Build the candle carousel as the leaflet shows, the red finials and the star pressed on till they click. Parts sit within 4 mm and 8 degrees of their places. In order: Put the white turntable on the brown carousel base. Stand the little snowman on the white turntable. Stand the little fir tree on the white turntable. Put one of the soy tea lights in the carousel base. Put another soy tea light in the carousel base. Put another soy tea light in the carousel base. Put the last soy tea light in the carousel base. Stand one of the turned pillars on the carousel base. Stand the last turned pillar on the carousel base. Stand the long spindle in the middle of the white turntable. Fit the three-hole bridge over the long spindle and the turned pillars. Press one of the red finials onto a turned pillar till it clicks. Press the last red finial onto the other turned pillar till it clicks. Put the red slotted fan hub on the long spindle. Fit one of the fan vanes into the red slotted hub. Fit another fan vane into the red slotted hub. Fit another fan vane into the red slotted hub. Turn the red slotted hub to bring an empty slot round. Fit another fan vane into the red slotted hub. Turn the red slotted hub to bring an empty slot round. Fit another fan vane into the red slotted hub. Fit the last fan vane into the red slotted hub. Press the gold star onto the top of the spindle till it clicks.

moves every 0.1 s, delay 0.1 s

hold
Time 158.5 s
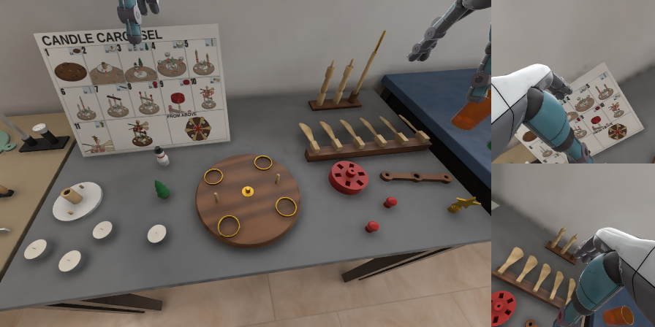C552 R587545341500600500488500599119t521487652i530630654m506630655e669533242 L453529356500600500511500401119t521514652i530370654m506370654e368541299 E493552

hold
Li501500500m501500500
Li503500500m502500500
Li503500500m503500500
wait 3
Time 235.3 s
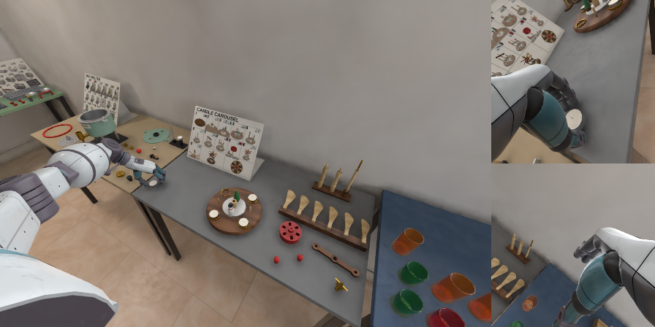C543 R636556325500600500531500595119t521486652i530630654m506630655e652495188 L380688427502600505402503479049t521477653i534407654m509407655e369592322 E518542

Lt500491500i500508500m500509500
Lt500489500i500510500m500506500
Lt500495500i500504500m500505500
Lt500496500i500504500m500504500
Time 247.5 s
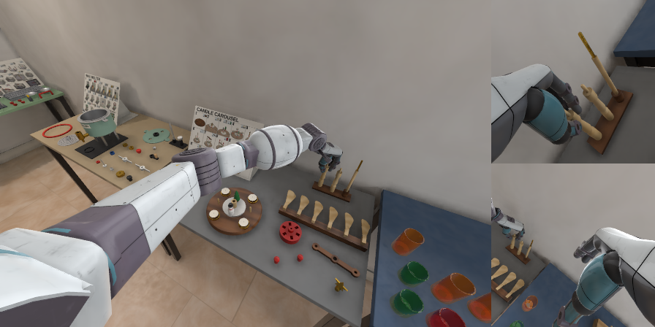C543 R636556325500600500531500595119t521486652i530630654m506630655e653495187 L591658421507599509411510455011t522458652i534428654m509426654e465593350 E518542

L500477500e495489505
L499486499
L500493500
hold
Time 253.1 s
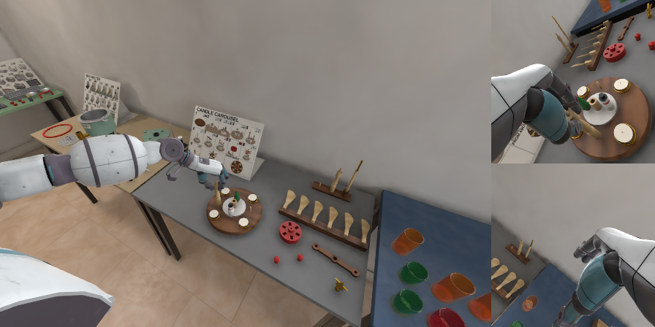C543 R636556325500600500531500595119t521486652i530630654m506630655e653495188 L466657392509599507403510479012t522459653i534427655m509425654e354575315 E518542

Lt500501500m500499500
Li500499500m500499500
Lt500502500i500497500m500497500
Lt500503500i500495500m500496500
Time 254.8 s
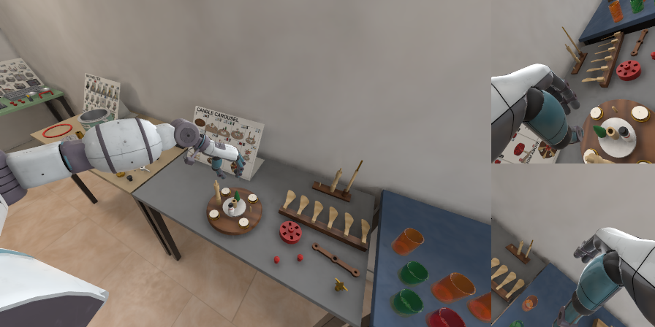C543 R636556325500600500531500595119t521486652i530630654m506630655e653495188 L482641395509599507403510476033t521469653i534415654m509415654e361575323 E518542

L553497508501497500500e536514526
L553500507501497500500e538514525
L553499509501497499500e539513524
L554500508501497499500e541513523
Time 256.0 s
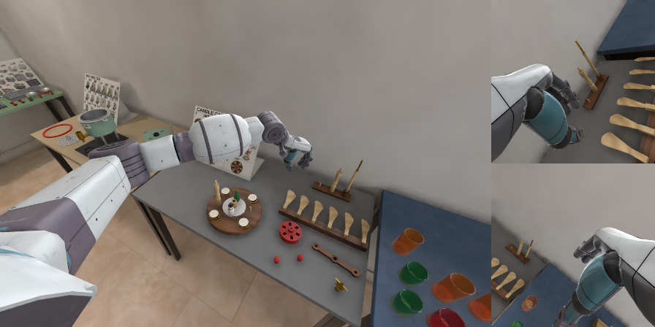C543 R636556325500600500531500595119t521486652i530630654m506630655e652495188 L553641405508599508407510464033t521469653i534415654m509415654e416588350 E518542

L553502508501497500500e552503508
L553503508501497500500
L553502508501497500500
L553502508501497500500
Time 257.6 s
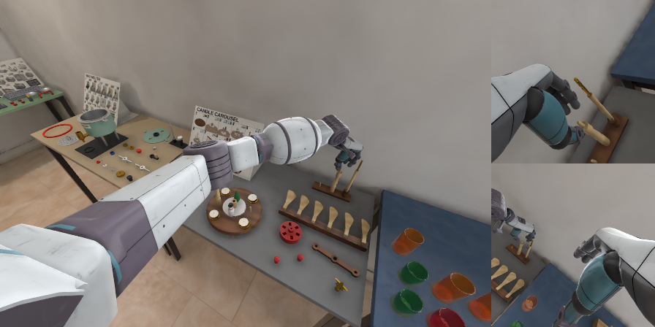C543 R636556325500600500531500595119t521486652i530630654m506630655e652495188 L604646413507599510411511455033t521469653i534415654m509415654e473588350 E518542

L499515501
L499525500499500500500
L500528500
L500526500
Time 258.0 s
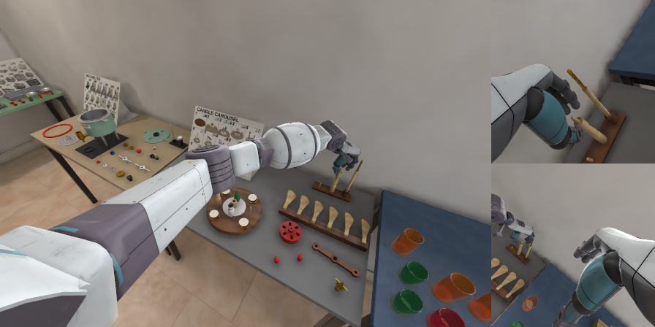C543 R636556325500600500531500595119t521486652i530630654m506630655e653495188 L604654413507599509411510455033t521469653i534415654m509415654e475591349 E518542

L500518501
L500508500
hold
hold
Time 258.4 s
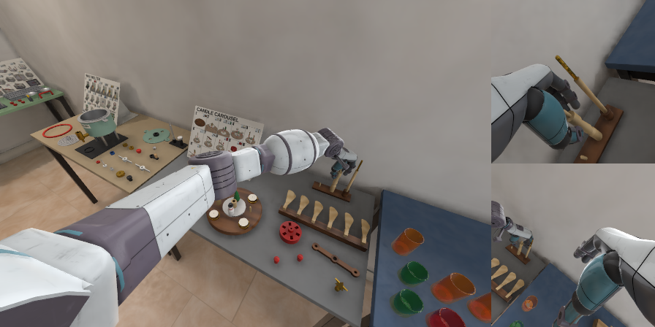C543 R636556325500600500531500595119t521486652i530630654m506630655e652495187 L604660413507599509411510455033t521469653i534415654m509415654e476594347 E518542

Li499501500m500502500
Lt500496500i499505500m500505500
Lt500493500i500508500m500508500
Lt500490500i500510500m500510500
Lt500490500i500505500m500505500
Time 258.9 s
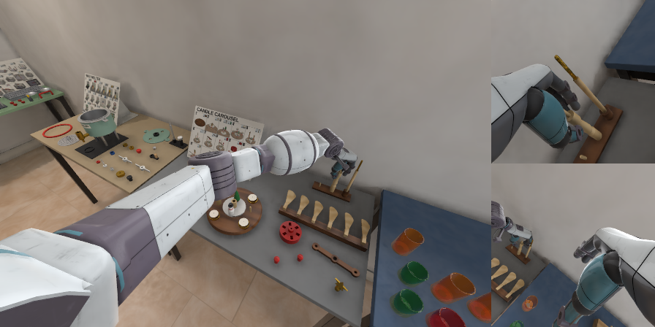C543 R636556325500600500531500595119t521486652i530630654m506630655e652495188 L604660413507599509411510455025t522465653i533420655m509420654e476594347 E518542

Lt500496501i500505500m500505500
Lt500497499i500502499m500504498
Lt501486494i499509497m499510495
Lt503473489i498513495m499514493
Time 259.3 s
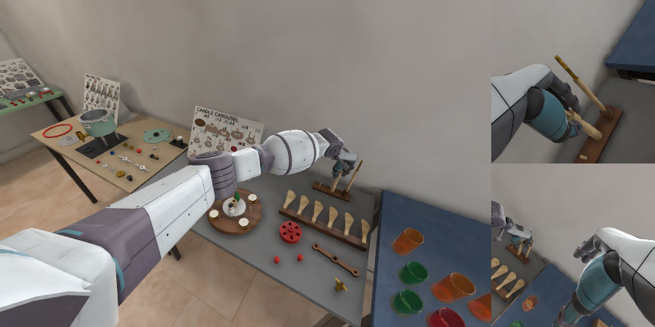C543 R636556325500600500531500595119t521486652i530630654m506630655e653495188 L604660413507599509411510455015t522460654i534425655m509425655e476594347 E518542

Lt503472489
L500499500t502480493i498508497m499510496
L500494500t501481493
L500489501
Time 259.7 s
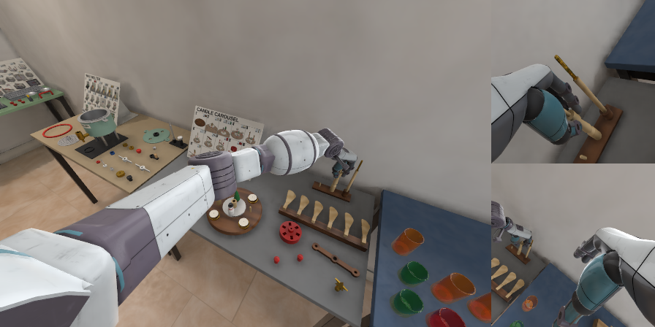C543 R636556325500600500531500595119t521486652i530630654m506630655e652495188 L604660413507599509411510455011t522458652i534428654m509426654e476594347 E518542

L500480501
L500475500e495488507
L500477500e495488507
L500485500
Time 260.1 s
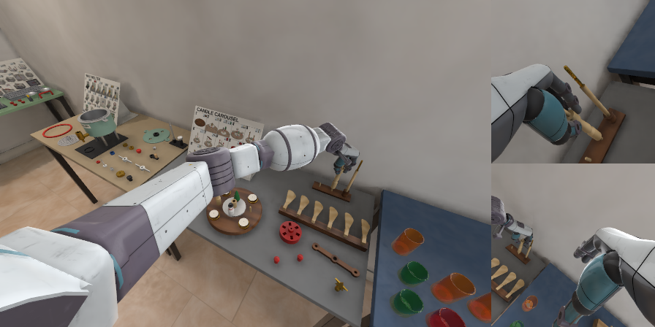C543 R636556325500600500531500595119t521486652i530630654m506630655e653495187 L604653413507599509411510455011t522458652i534427654m508426654e474591348 E518542

L500494499
hold
hold
hold
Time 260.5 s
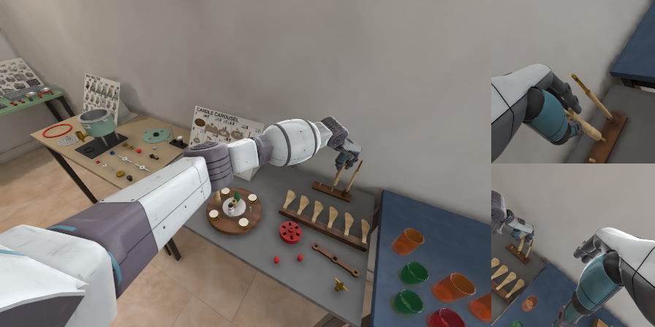C543 R636556325500600500531500595119t521486652i530630654m506630655e653495187 L604649413507599509411510455011t522458652i534427654m508426654e474589350 E518542

L494496498500501500500
L486492496500502500500
L471490492500504500500t501480493i498509497m500511495
L458492487500506500500
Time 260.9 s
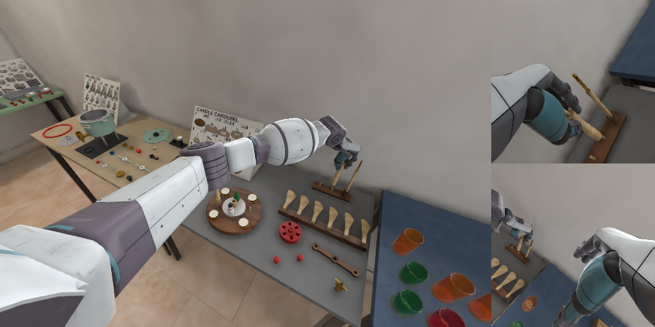C543 R636556325500600500531500595119t521486652i530630654m506630655e652495187 L602648413507599509411510456011t522458652i534427654m508426654e470589351 E518542

L449493485500507500500
L447494484499508500500t502477491i498511496m499513494e440501503
L447495484498508500500t502474489i498513495m499514493e442498501
L448496483498508500500t502472489m499515493e444498498
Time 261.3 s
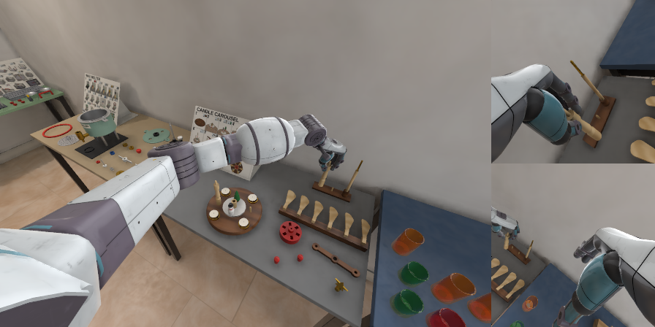C543 R636556325500600500531500595119t521486652i530630654m506630655e653495187 L585644407508599510408511463011t522458652i534427654m509426654e447591353 E518542

L448497483499508500500e445498495
L447496484499508500500
L447496484498508500500
L447496484498508501500
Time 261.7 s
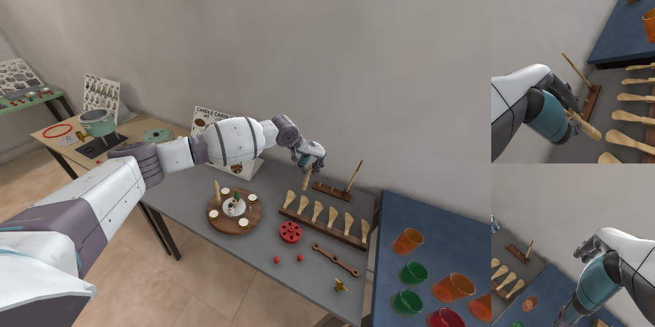C543 R636556325500600500531500595119t521486652i530630654m506630655e652495187 L560642399509599509404511476010t522458652i534428654m509426654e423590351 E518542

L447497483499508501500
L448497484499508500500
L448498484498508500500e453490484
L447498483498508500500e454488483
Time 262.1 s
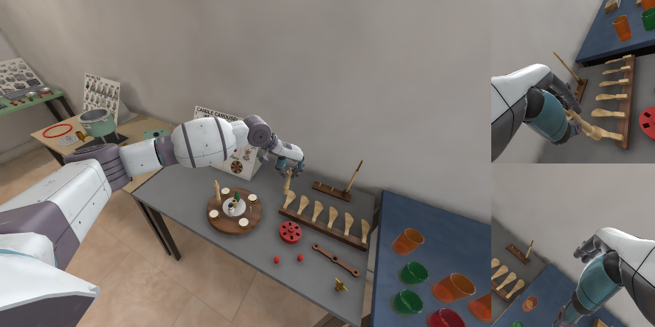C543 R636556325500600500531500595119t521486652i530630654m506630655e653495187 L538640392510599507402511486010t522458652i534428654m509426654e402588345 E518542

L447499483499508501500e455489480
L447501484499508501500e458490478
L451502485498508500500e462491478
L456505487498507500500e468492479
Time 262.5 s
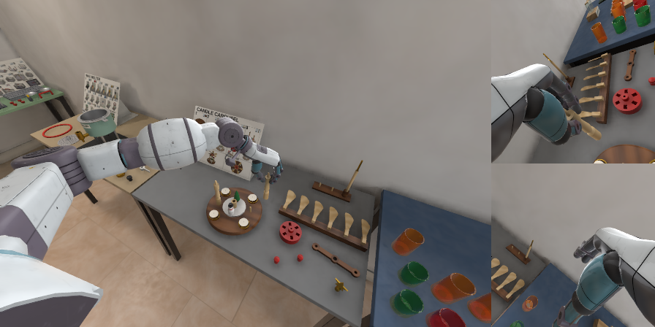C543 R636556325500600500531500595119t521486652i530630654m506630655e653495187 L516640385511599506401511498010t522458652i534428654m509426654e382583337 E518542

L470510491499505500500
L484510496
L495509498499501501500
L499503500t502478492i497510497m499512495
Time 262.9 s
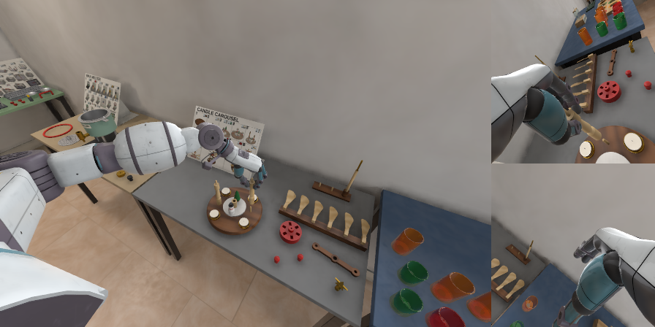C543 R636556326500600500531500595119t521486652i530630654m506630655e653495188 L503642382512599505401512505010t522458652i534428654m509426654e373582331 E518542

Lt501482494i498508497m499510496
hold
L499501500
L499506500499500500500
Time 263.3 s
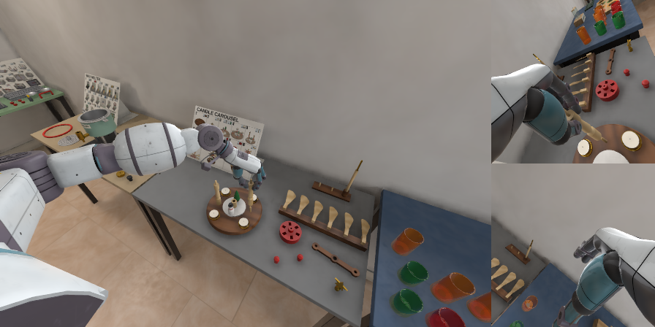C543 R636556326500600500531500595119t521486652i530630654m506630655e652495188 L502644381511599504401511505011t522458652i534428654m509426654e372582331 E518542

L500512500
L500514500
L500512500
L500511500
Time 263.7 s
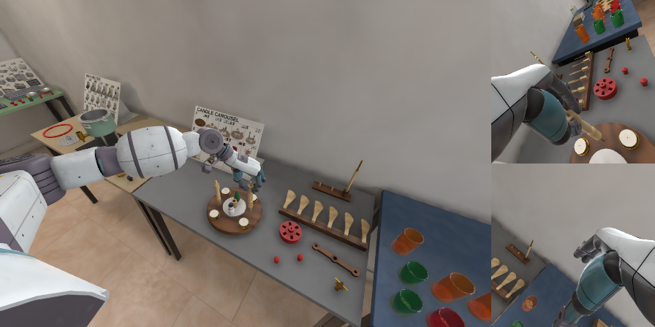C543 R636556326500600500531500595119t521486652i530630654m506630655e653495188 L502648381511599503401511505011t522458652i534428654m509426654e373583330 E518542

L500512499
L500515500
L500518500
L500516500
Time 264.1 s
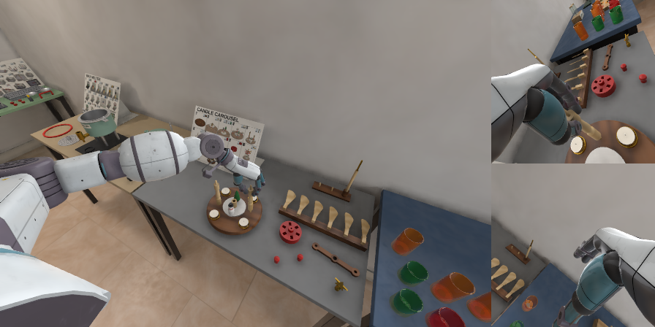C543 R636556326500600500531500595119t521486652i530630654m506630655e653495188 L502653381511599503401511505011t522458652i534428654m509426654e374586330 E518542

L500511500
L500505500
hold
Lt501478492i498510496m499512494
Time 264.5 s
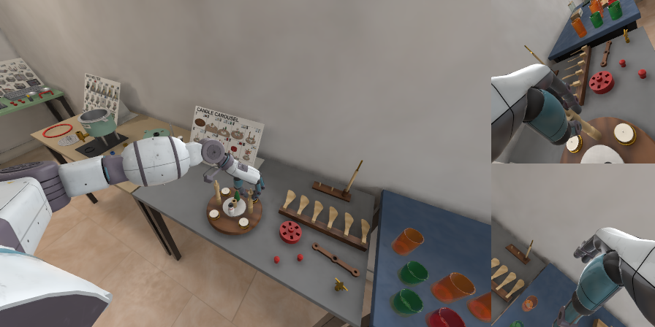C543 R636556326500600500531500595119t521486652i530630654m506630655e653495188 L502658381511599503401511505011t522458652i534428654m509426654e375588329 E518542

Lt502475491i497511496m499513494
Lt502480493i498509497m500511495
Lt501493498i500503499m500504499
Lt500501500i501500500m500499500
Li500499500
Lt500501500i500499500m500499500
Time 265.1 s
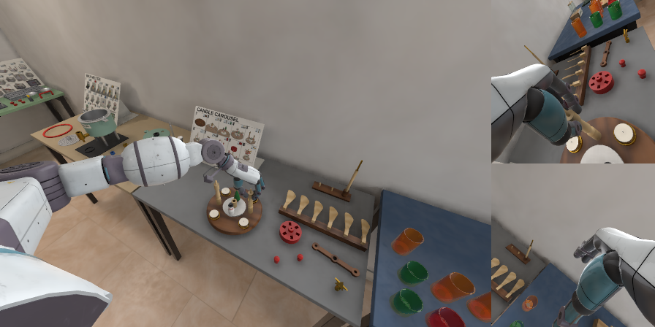C543 R636556326500600500531500595119t521486652i530630654m506630655e653495188 L502658381511599503401511505013t522460652i534427654m508425654e375588329 E518542

Lt500501500i500499500m500499500
Lt500502500i500497500m500497500
Lt500503500
Lt500502500
Li500498500m500498500
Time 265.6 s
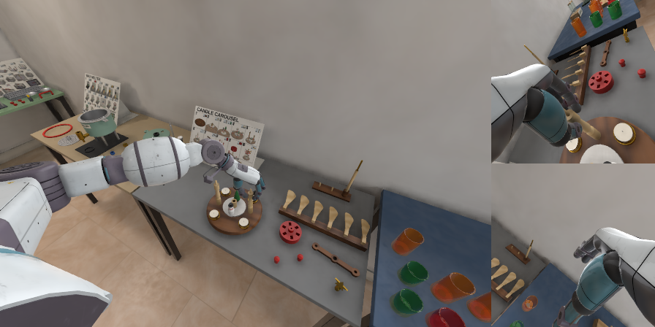C543 R636556326500600500531500595119t521486652i530630654m506630655e653495188 L502658381511599503401511505019t521462652i534424654m508422654e375588329 E518542

Li500497500
Lt500501501
Li499498501
hold
hold
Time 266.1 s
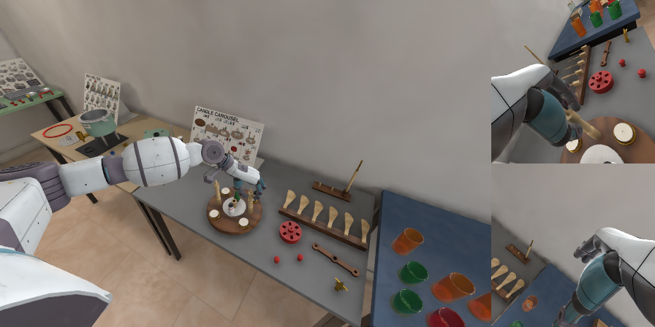C543 R636556326500600500531500595119t521486652i530630654m506630655e653495188 L502658381511599503401511505023t521464653i534420654m509420654e375588329 E518542

L500492500t500502500i500498500m501498500
L501484500t501500500i501500500m501499500
L506474502e500489506
L513469502500499499500t500499500i500501500e505489510
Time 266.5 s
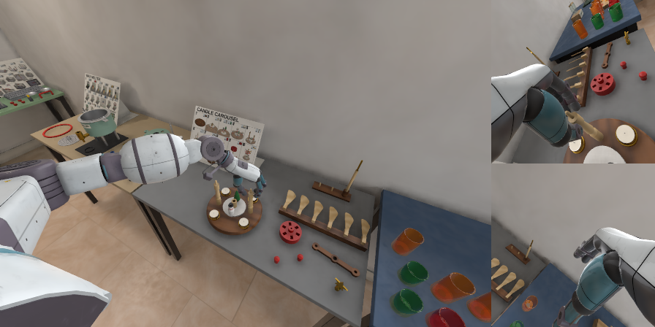C543 R636556326500600500531500595119t521486652i530630654m506630655e653495188 L502654382511599503401511505026t521465653i534419655m509419654e374587329 E518542

L527469506500498499500e516493516
L540474509500497500500
L550480511500497500500
L552484512500497500500
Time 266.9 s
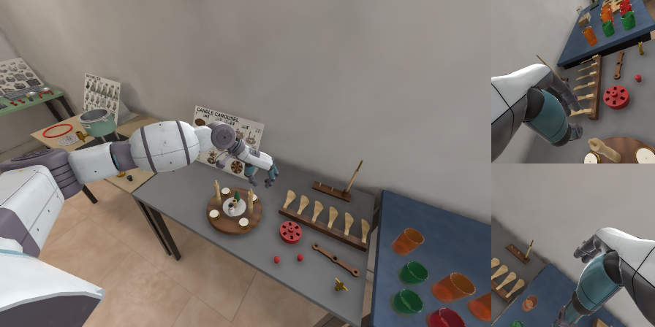C543 R636556326500600500531500595119t521486652i530630654m506630655e653495188 L515641384511599504401511502024t521464653i534420655m509419654e381584336 E518542

L553488512500497499500
L553489512501496499500e544502521
L553491511501496499500e545500520
L553491511501496499500
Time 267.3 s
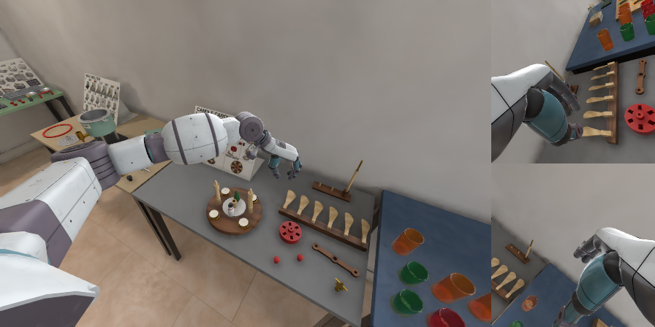C543 R636556325500600500531500595119t521486652i530630654m506630655e652495188 L538636389512599504401512497024t521464653i534420655m509419654e399586345 E518542

L553492511501496499500
L553491512501497499500
L553491512501497499500
L553492511501496499500e549495511
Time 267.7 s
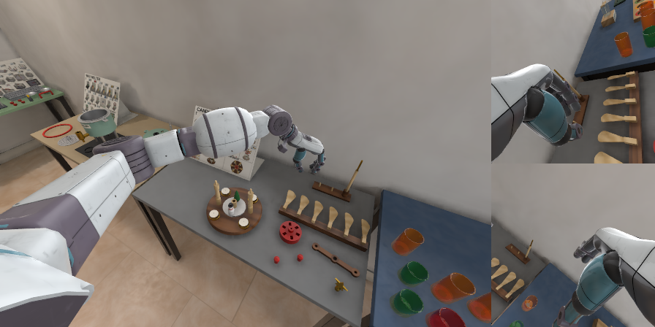C543 R636556325500600500531500595119t521486652i530630654m506630655e652495188 L560632394512599504401512492024t521464653i534420655m509419654e419586352 E518542

L553491512501496499500
L553491511501496499500
L553492511502496499500
L553493511502496499500
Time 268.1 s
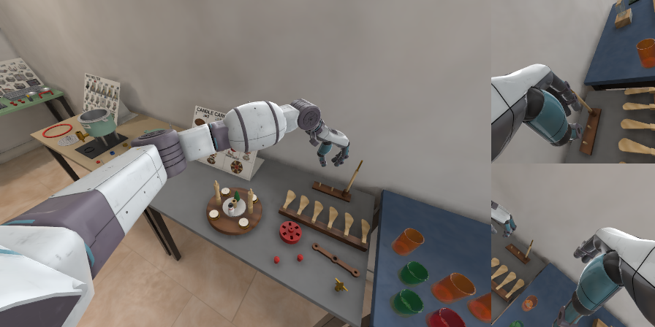C543 R636556325500600500531500595119t521486652i530630654m506630655e652495188 L583629398512599505402513487024t521464653i534420655m509419654e442584356 E518542

L553493512502496499500
L552494512501497499500e555488497
L550498511501497499500
L544501510502497499500
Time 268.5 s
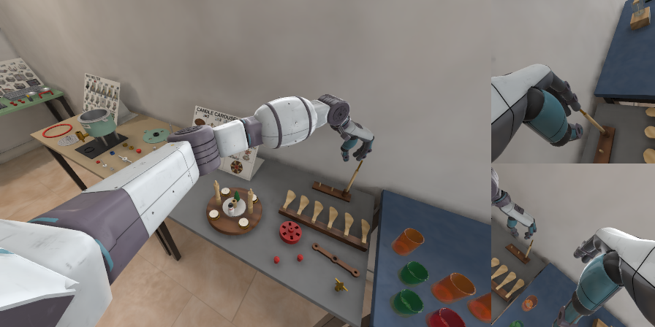C543 R636556325500600500531500595119t521486652i530630654m506630655e652495188 L605626403513599506403514482024t521464653i534420655m509419654e465580355 E518542

L530507506
L516508504501498500500
L505506503
hold
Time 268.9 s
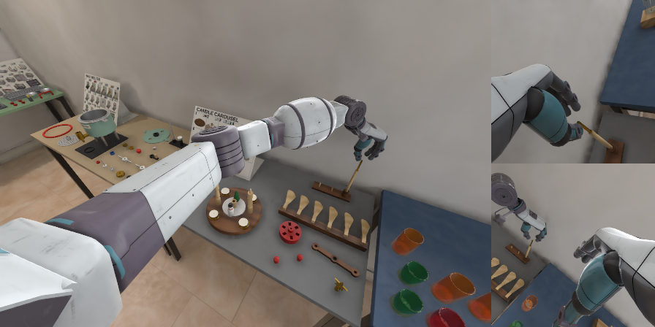C543 R636556325500600500531500595119t521487652i530630654m506630655e652495188 L616628405512599506403514480024t521464653i534420655m509419654e481578352 E518542

L499500500501500499500
hold
L500501500
hold
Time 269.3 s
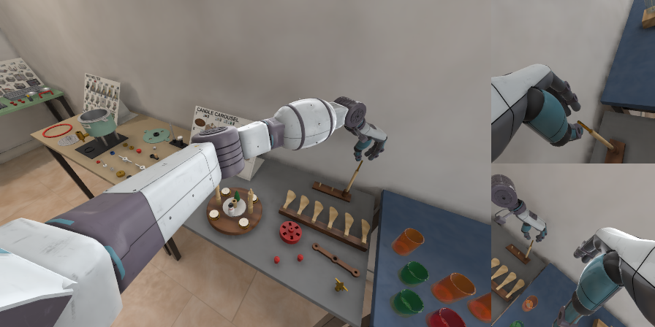C543 R636556325500600500531500595119t521486652i530630654m506630655e653495188 L616628406513599507403515479024t521464653i534420655m509419654e481579351 E518542

hold
hold
L500500501
hold
L500500500
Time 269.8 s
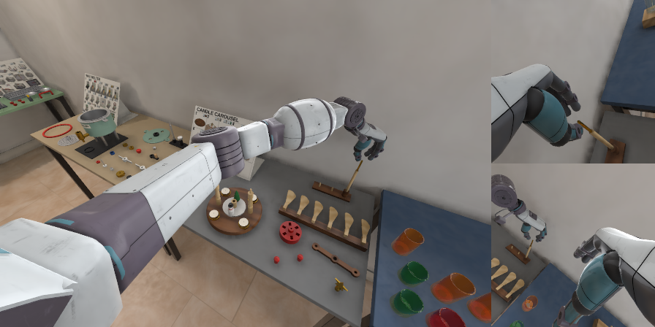C543 R636556325500600500531500595119t521486652i530630654m506630655e653495188 L616628406513599507403514479024t521464653i534420655m509419654e481579351 E518542

hold
hold
L500508499
L500517499
L500529499
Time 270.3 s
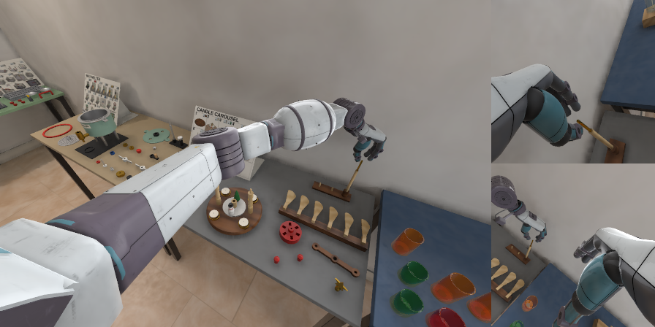C543 R636556325500600500531500595119t521486652i530630654m506630655e653495188 L616630406513599507403514479024t521464653i534420655m509419654e481579351 E518542

L500535500
L500537500e505514493
L500534500e505512493
L500525501e505509494
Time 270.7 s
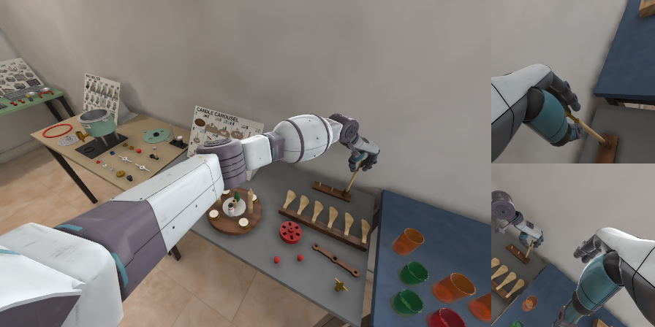C543 R636556325500600500531500595119t521487652i530630654m506630655e652495188 L616645406513599507403514479024t521464653i534420655m509419654e483585348 E518542

L500519499e504508496
L500510499e502505498
hold
hold
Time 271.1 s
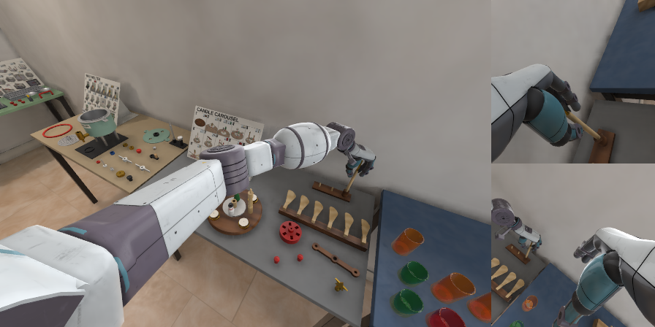C543 R636556325500600500531500595119t521486652i530630654m506630655e653495188 L616652406513599507403514479024t521464653i534420655m509419654e484589346 E518542

Lt500499500i500502500m500501500
Lt500495500i500505500m500504500
Li500505500
Lt500496500i500506500m500504500
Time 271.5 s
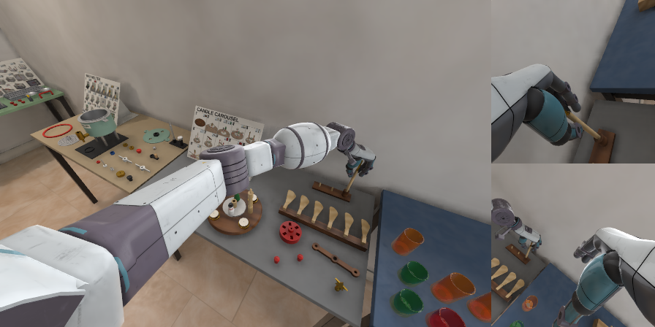C543 R636556326500600500531500595119t521486652i530630654m506630655e653495188 L616651406513599507403514479021t521463653i534422655m509421654e484589346 E518542

Lt500496500i500506500m500504500
Lt500496500i500506500m500504500
Lt500496500i500506500m500505500
Lt500496500i500506500m500505500
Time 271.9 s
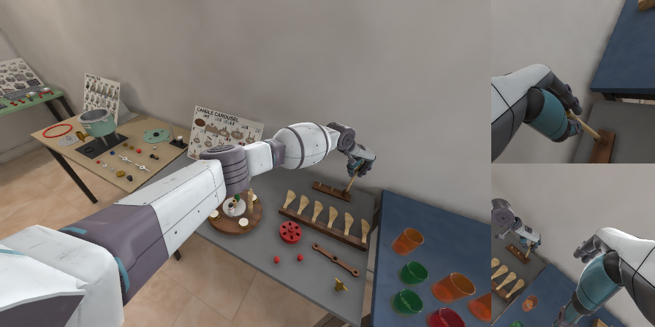C543 R636556326500600500531500595119t521486652i530630654m506630655e653495188 L616651406513599507403514479008t522457653i534430655m509426654e484589346 E518542

Lt500496500m500505500
Lt500499500i500502499m499500500
Lt500496499i499502499m499501499
Lt500493497i499503498m499503498
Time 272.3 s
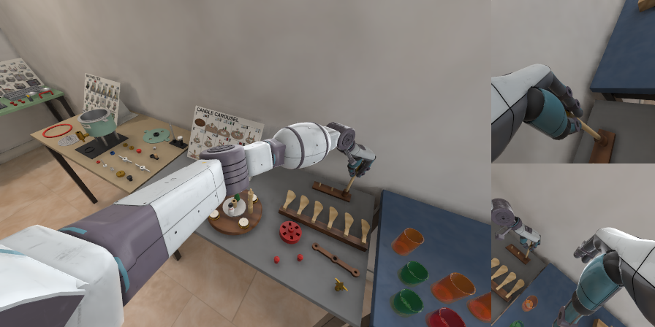C543 R636556326500600500531500595119t521486652i530630654m506630655e653495188 L616651406513599507403514479003t522455654i534435655m509429655e484589346 E518542

L500499500i499503499
L500489500t500496498i500502499
L500479500t500495499
L500473500
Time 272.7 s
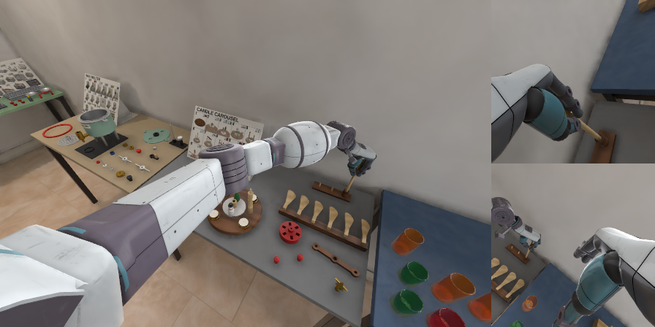C543 R636556325500600500531500595119t521486652i530630654m506630655e652495187 L616649406513599508403515479000t521453652i534436654m509430654e484588347 E518542

L499476500
L499485500
hold
hold
